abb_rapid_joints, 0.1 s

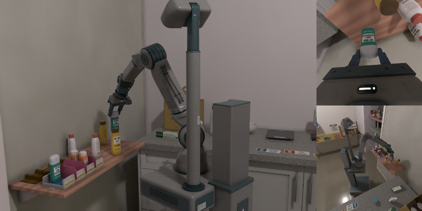R joints -40 22 -50 104 35 34 -29, 634 -3 1140, 50 0 -86, 0 100 -1, 51. Torso joints 573. Base. Camera -866 1088 1501, 71 -68 -17, -69 -72 -2
MoveAbsJ [-39.7,22.4,-50.3,104.5,35.0,34.2,-28.9], vmax, fine, tool0;
g_MoveTo 50.8;
Set_torso [572.9];
Set_base [0.0,0.0,0.0];

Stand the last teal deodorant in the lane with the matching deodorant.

MoveAbsJ [-49.2,19.1,-53.7,105.6,28.3,35.0,-21.2], vmax, fine, tool0;
g_MoveTo 40.9;
